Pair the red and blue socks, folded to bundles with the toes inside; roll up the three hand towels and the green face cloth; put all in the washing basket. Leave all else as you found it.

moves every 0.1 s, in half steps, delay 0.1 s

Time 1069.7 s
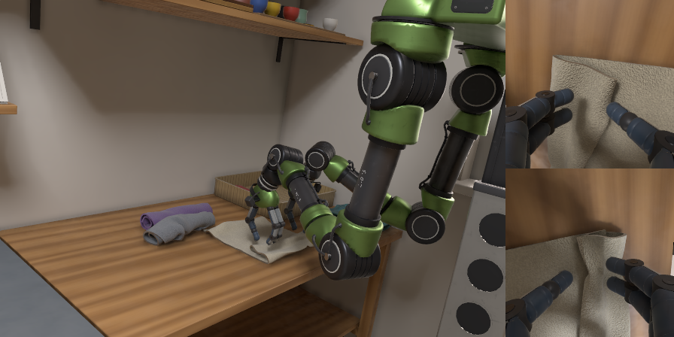C513 R553618581513598489570483430035t500473646i512526647m488525647e634592548 L524618550513598488423517562035t500527645i512475647m488474647e564592473

R518478483511500512500t500498500m500502500 L522478481511500512500t500502500i500498500m500498500
R521478482511500512500 L524478480511500512500
R521480482510500511500 L523480479510500511500
R515484488 L516484486
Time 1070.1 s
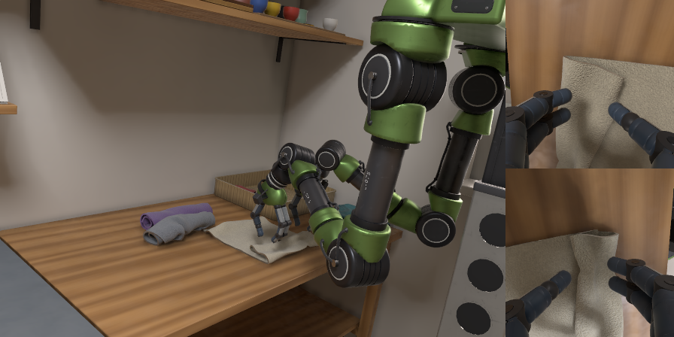C513 R555615579507600495570491430038t500472646i512527647m488527647e640592545 L526615548507600494423509563039t500529645i512473647m488473647e568592466

R507492493
L504498498
R501500498 L501500498500500500500
hold
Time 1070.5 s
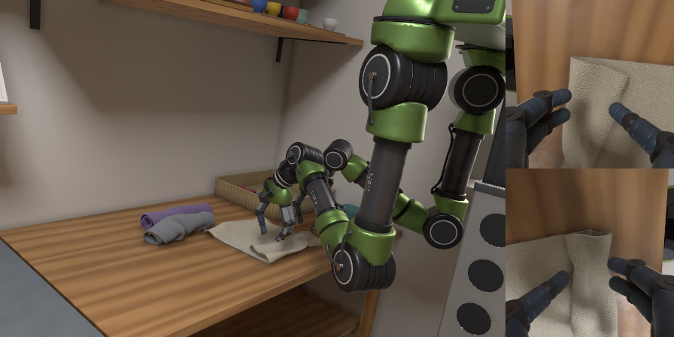C513 R557612577503600498571497429039t500471646i512527647m488528647e643593545 L528612546503600497422504563040t500529645i512472647m488472647e569593463

hold
hold
R506506494502500504500t500501500m500499500 L507506493502500504500t500499500i500501500m500501500
R511514490504500505500i500499500 L510514485506500506500
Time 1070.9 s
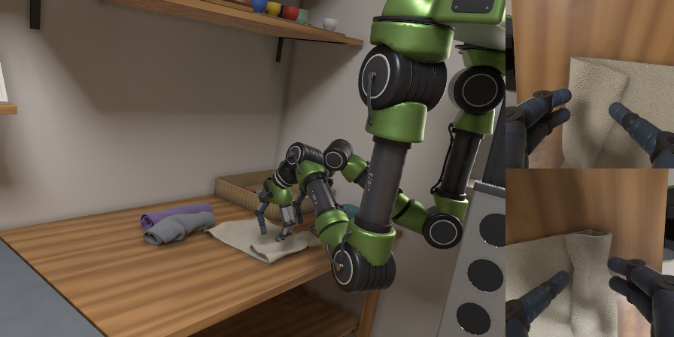C513 R557612577503600498571496429039t500471646i512527647m488528647e643593545 L528612546503600497422504563040t500529645i512472647m488472647e569593463

R514518485507500507500 L513518480507500507500t500496499i500503499m500503499
R514518485506500509500t500502500 L514518478507500507500t500499500i500501500m500501500
R514520485506500509500m500499500 L513520480507500507500t500497499i500503499m500503499
R513522487505500508500 L511522483507500507500t500500501i500500501m500500501
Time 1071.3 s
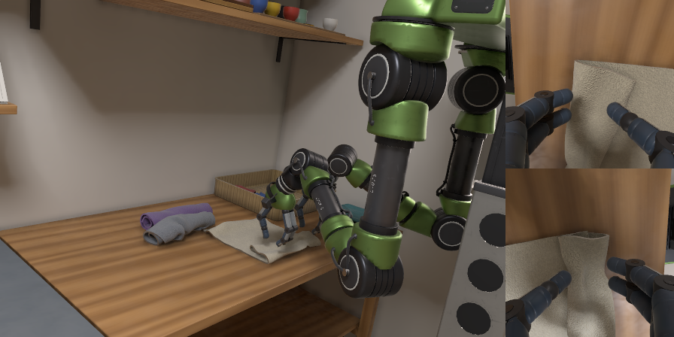C513 R559615575500600501571501429037t500472646i512526647m488527647e649592543 L530615543499600501422499563036t500527645i512474646m488474646e571592456

R510526492504500505500 L509528486
R507530493 L506532490i500499500
R503532495 L504534493
R502532497 L503534495
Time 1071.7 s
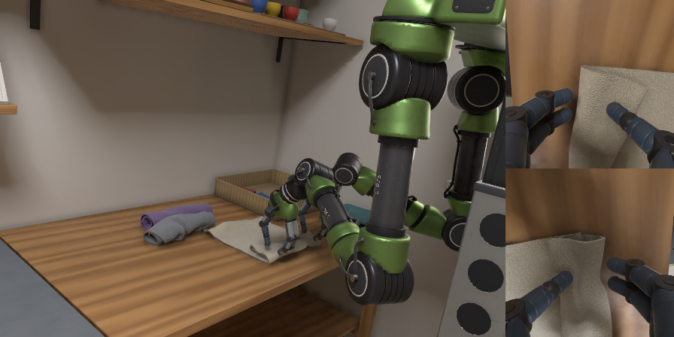C513 R560619574496600503571505429036t500473646i512526647m488526647e655592542 L531619541496600504422495563036t500527646i512474647m488474647e573592450

R503524499 L502524497
hold
hold
hold
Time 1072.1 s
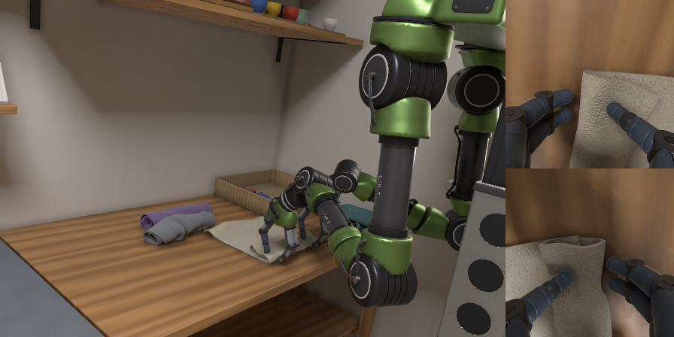C513 R561624573496600504571505430036t500473646i512526647m488526647e657592542 L532625540496600504422495563036t500527646i512474646m488474647e574591448

hold
R501502498 L503502499
R501504498t500501500i500499500 L503504499t500498499i500502500m500503499
R501506498t500505499i500496499m500497499 L501506498t500495499m500504499
R500506500t500504500m500496500 L500506500t500496500m500504500
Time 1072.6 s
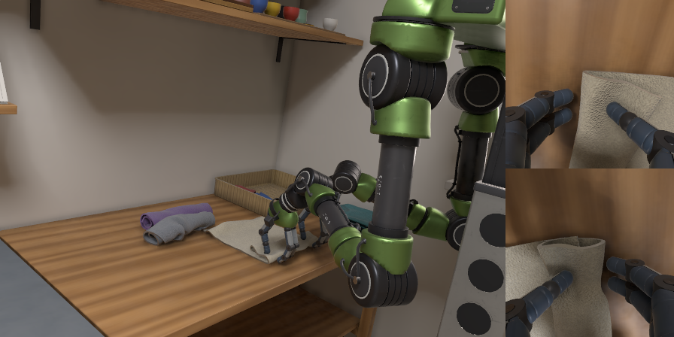C513 R561625573496600504571505429035t500474646i512526647m488526647e657592542 L532625540496600504422494563034t500526646i512475646m488475647e574591448

Rt500505499i500496499m500497499 Lt500496499i500502500m500503500
Rt500511497i500492498m500492498 Lt500490497i500508498m500508498
R501504498t500502499i500499500m500499500 L501502498t500498500i500501500m500501500
Rt500507498i500495499m500494499 L501504498t500494499i500503499m500504499
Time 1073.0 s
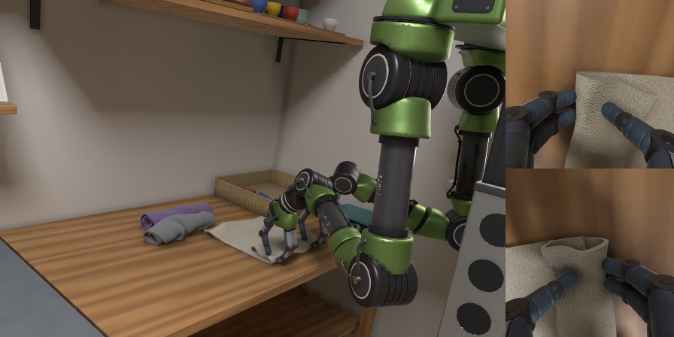C513 R560625574496600504571505429022t500481644i512520645m488520645e657592542 L532626540496600504422494563022t500519644i512480645m488481646e574591448

Rt500513495i500490497m500490497 Lt500490497i500507498m500508498
Rt500516494i500488496m500487496 Lt500487495i500510497m500511496
R500504500t500512496 L501504498t500490497m500508498
Rt500503500i500496500m500496500 Lt500497500i500503500m500503500
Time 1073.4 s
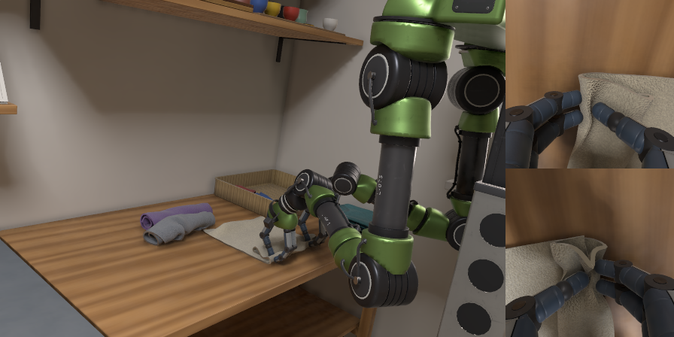C513 R560626573496600504571505429003t500492640i512512643m488512643e657592542 L532626540496600504422494563006t500510641i512486644m488488644e574591447

Rt500499502i500499501m500500501 Lt500502502i500500501m500500501
R503502499t500497502i500500501m500501501 L500502500t500503502i500499502m500500501
Rt500497502i500501501m500501501 L500504500t500504502i500499501m500499501
R500504500t500496502i500502501m500502501 Lt500504502i500499501
R500504500t500495502m500502501 L500504500i500499501m500499501
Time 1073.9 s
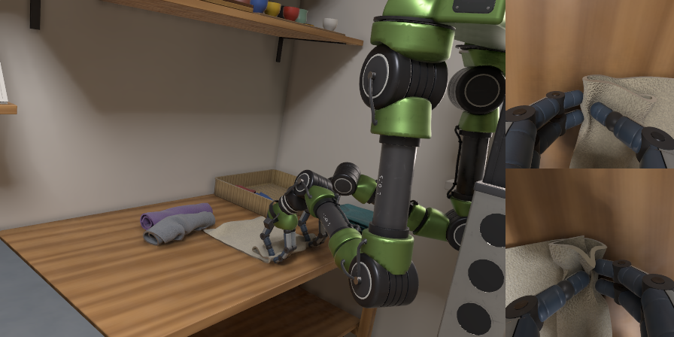C513 R561626573496600504571505429005t500491642i512512645m488513644e657592542 L532627540496600504422494563006t500509642i512485645m488487645e574591447

Rt500495502i500502501m500502501 Lt500505503m500499501
Ri500502501m500502501 Li500499501
R500506500t500495503
Ri500502501 L500506500
hold
Rt500495502i500502501m500501501 L500504500t500505502
R499504502t500494502i500502501 Lt500507502m500498500
Rt500493502i500503501m500501501 Lt500508502m500497500
R499506502t500493502m500501500 L499506502t500508502
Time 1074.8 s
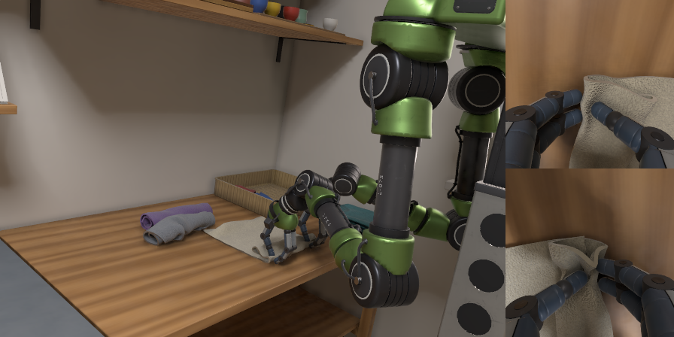C513 R560626573496600504571506429009t500489643i512514646m488516647e657592542 L532626540496600504422494563009t500511643i512484647m488486646e574591447

Rt500492503 Lt500508503
R502506501t500495502i500501500m500499499 L499504502t500506502
Rt500500501i500498500m500496499 Lt500500501i500503499m500503499
Rt500504499i500495499m500493498 Lt500502502i500502500m500502500
R500504500t500507498i500493498m500492498 Lt500500501i500503499m500502499
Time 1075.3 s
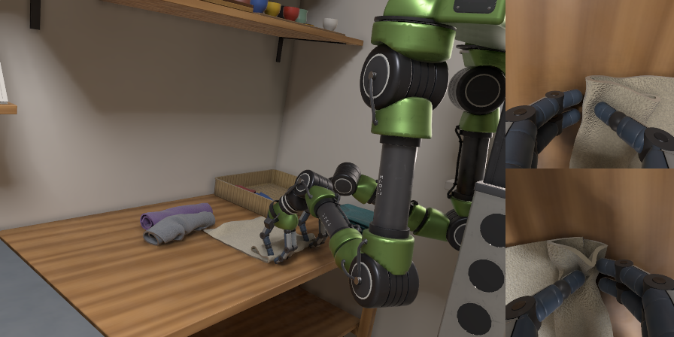C513 R560626573496600504571506430012t500487644i512515646m488516646e657592542 L532626540496600504422494563013t500513644i512484647m488484646e574591447

Rt500509497i500492497m500492497 Lt500501502i500502501m500501501
R503506499t500511495i500490496m500491497 L501506498t500499500i500504499m500503499
R503506499t500510496i500492497 Lt500491496i500509496m500509497
Rt500508497i500493498m500493498 L501504498t500486493i500513494m500513495
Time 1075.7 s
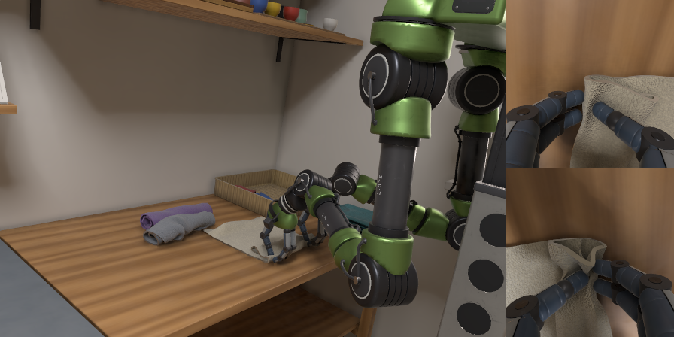C513 R560626574496600504571506429003t500490643i512510645m488510645e657592542 L532626541496600504422494563008t500511644i512487647m488486646e574591447

Rt500510496i500492497m500492497 L501504498t500486493i500512495m500512495
Rt500516492i500487495m500488495 Lt500485493i500513495m500513495
R502504501 L501504498t500485493i500513495
hold
R502506501 Lt500486493
Rt500515493 L500506500i500512495m500511495
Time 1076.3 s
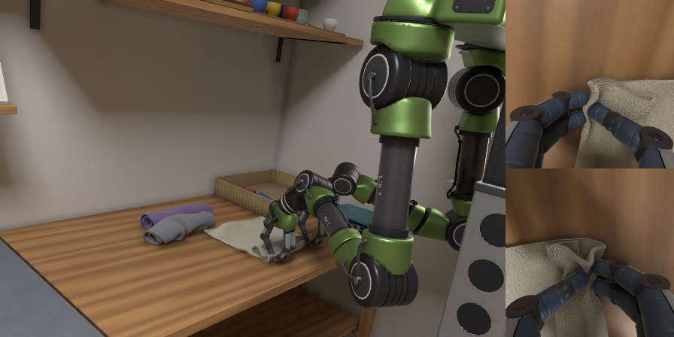C513 R560626574496600504571506430001t500491643i512510645m488509645e657592542 L532627540496600504422494563000t500508642i512491645m488491645e574591447

Rt500517491i500486494m500487494 Lt500484492i500514494m500513494
Rt500519490i500485493m500485493 Lt500482490i500515493m500514493
R500504500 L501504498
Lm500515493
R502506501
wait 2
R499496502 L497494501498500499500
R498486503499502497500 L496482502497500498500
R496478507498502496500 L492474505i500515493
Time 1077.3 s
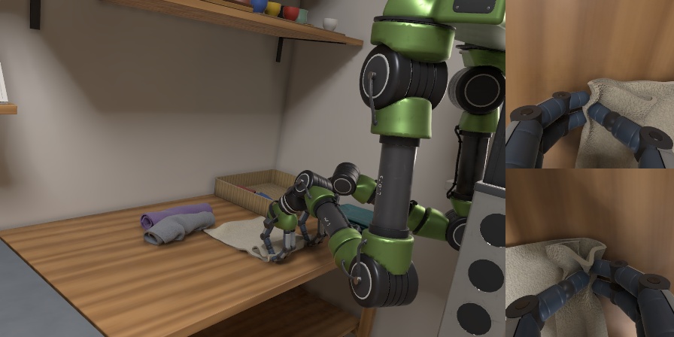C513 R560626574496600504571505430001t500491643i512509645m488508644e656592542 L532626540496600504422494563000t500507642i512491645m488491644e574591448

R493474507 L491470506497500498500
R492476509496500495500 L490470508495500497500i500515493
R489478510494500494500 L488472511493500493500
R488480511493500493500t500519490 L487476513493500493500
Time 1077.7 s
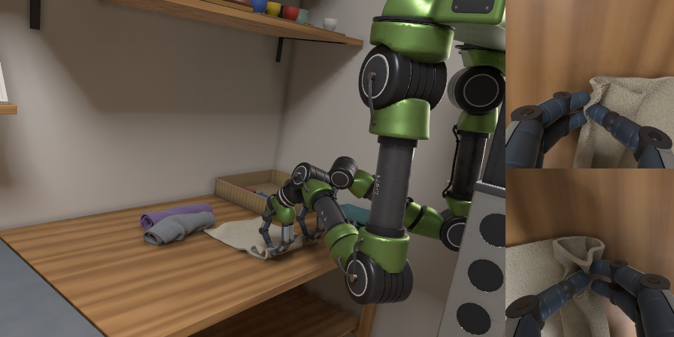C513 R559622575498600502570503429000t500491643i512509645m488508644e653592542 L530622541498600502422497563000t500506642i512492644m488492644e573592452

R488482511491500492500i500484493 L484478514492500490500
R485484512492500490500 L484480514492500490500
R485486512494500491500 L483480515491500492500
R485488512494500491500 L482484517493500493500
